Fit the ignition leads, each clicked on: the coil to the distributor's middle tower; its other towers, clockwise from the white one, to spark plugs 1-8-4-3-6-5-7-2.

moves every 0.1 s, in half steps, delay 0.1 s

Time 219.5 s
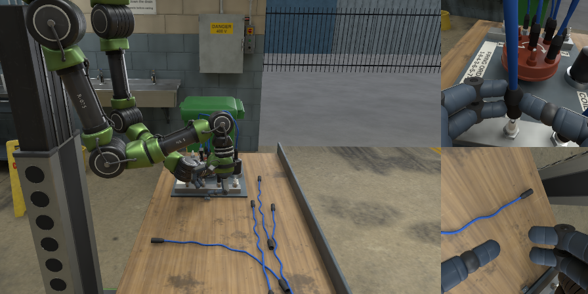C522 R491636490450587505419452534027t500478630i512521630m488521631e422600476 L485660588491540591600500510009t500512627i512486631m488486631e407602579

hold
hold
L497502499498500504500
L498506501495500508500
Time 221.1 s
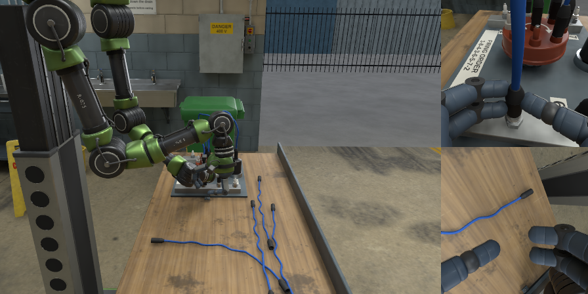C522 R491636490450587505419452534027t500478630i512521630m488521631e422600476 L485669588488543589599508510010t500514629i512487630m488487630e410602577

L498532504t500479482i500517490m500518489
hold
L498518504
L495512503
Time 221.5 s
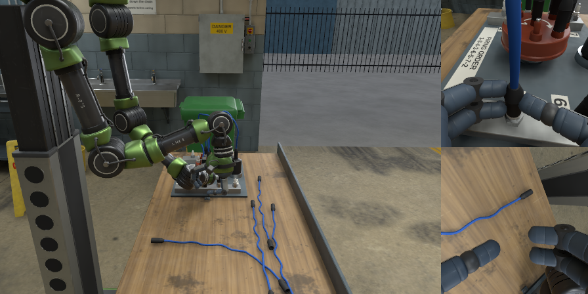C522 R491636490451587505419452534027t500478630i512521630m488521631e423600476 L485671588488543590599507510009t500512627i512486630m488486630e412601575

L497508502t500481486
L497506502
hold
hold
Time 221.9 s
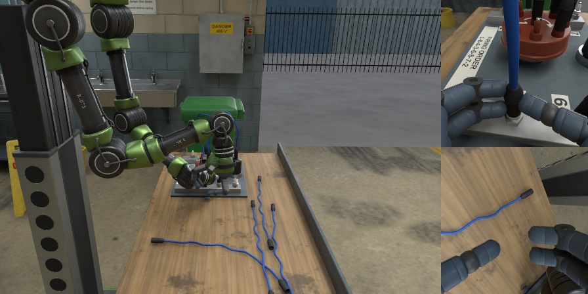C522 R491636490450587505419452534027t500478630i512521630m488521631e423600476 L485671588488544589599508510009t500512626i512486630m488486630e412602576

hold
Lt500490493i500510495m500510495
Lt500499500i500501500m500501500
Lt500501500i500499500m500499500
Lt500502500i500498500m500497500
Lt500503500i500497500m500496500
Lt500506501i500496500m500494500
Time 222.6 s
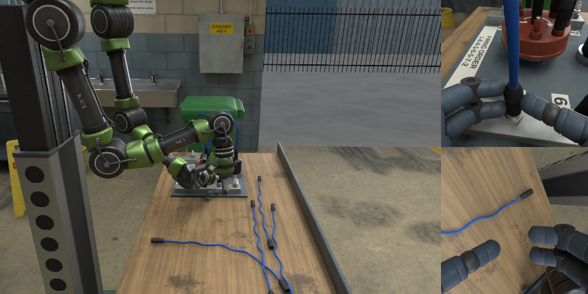C522 R491636490450587505419452534027t500478630i512521630m488521631e423600476 L485672588488544589599508510013t500514627i512483631m488485630e412602576

Lt500508502i500496500
hold
Lt500503502i500499500
L497498499
